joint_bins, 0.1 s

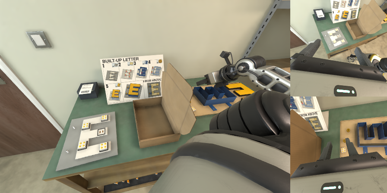R joints 109 140 -99 118 -102 57 2, 233 -611 216, 63 -28 -73, -40 -91 0, 44. L joints 58 49 -9 122 -77 97 -1, 381 171 420, 33 -70 -64, -91 -42 0, 110. Torso joints 462. Base. Head -44 40. Camera 101 -59 525, 55 -53 -65, -70 -72 0

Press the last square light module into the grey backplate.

122 127 112 124 123 108 129 101 128 128 128 128 128 128 128 255 128 128 128 128 128 128
